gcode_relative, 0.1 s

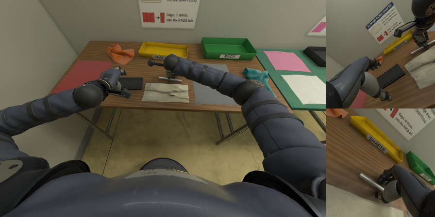R 649 -13 866, 5 -1 -100, 99 -14 5, 27, tips 15 26 124, 21 68 126, 4 68 125, -13 69 122, -28 71 109. L 489 219 966, 44 0 -90, -90 0 -44, 90, tips 15 6 124, 21 -99 125, 3 -99 126, -12 -100 122, -28 -100 105. Base. Head 3 58. Camera 119 4 1352, 53 3 -85, 5 -100 0

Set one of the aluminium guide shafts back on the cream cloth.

T1 G91 G1 X-0.4 Y-0.4 Z-0.5 A0.0 B0.0 C0.0 S23.1
T1 M100 (thumb) 0.0 3.4 -0.1
T1 M100 (index) -0.5 -4.0 0.1
T1 M100 (middle) 0.0 -3.4 -0.2
T1 M100 (ring) 0.0 -4.3 0.8
T1 M100 (little) -0.1 -4.1 0.0
T2 G91 G1 X0.0 Y0.0 Z0.0 A0.0 B0.0 C0.0 S89.9
